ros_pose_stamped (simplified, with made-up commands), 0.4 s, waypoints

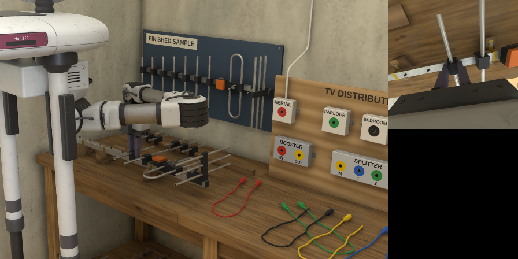R 545 77 77, 0 0 -100, 5 -100 0, 21. Base. Camera -581 -1287 665, 70 66 -27, 69 -72 3
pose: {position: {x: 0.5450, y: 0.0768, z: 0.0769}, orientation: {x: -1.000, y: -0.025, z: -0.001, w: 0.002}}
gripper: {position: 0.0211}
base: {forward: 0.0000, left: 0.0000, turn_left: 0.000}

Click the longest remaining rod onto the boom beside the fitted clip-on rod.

pose: {position: {x: 0.5450, y: 0.0768, z: 0.0629}, orientation: {x: -1.000, y: -0.026, z: 0.001, w: 0.000}}
gripper: {position: 0.0000}
base: {forward: 0.0000, left: 0.0002, turn_left: 0.000}
